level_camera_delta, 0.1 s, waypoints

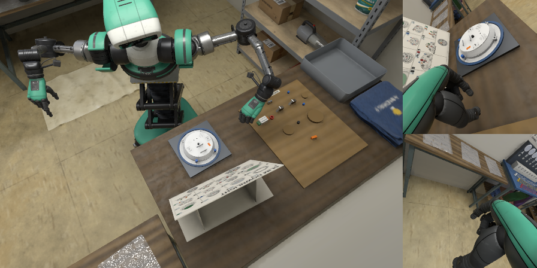R -690 857 651, 0 100 0, 2 0 -100, 55, tips 15 -1 125, 15 94 125, 6 43 74, -10 40 66, -22 39 60. L 182 974 641, 0 100 0, 76 0 65, 12, tips 15 -28 124, 15 -66 125, 6 -43 74, -10 -40 66, -22 -39 60. Base. Camera 1870, -3 87 50, 100 3 0

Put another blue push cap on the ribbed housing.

R500500500501501499499t500500500i500500501m500500500r500500500l500500500 L571499561500478500499t500500500i500501500m500500500r500500500l501499500 B500500500
